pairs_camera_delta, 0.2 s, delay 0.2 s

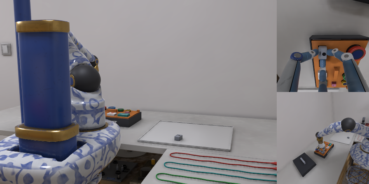R -243 89 1583, 1 99 14, 78 -10 62, 23, tips 0 -21 147, 17 10 147, -15 9 145. Base. Camera 401, -1 -99 -15

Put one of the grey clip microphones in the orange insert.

position x=+2 y=+8 z=-2 rotation rx=+1.3 ry=-0.8 rz=-0.5 grip=-15 thumb thumb_x=+0 thumb_y=+4 thumb_z=-2 index index_x=-4 index_y=-5 index_z=-2 middle middle_x=+1 middle_y=+0 middle_z=+0 | base forward=+0 left=+0 turn_left=+0.0
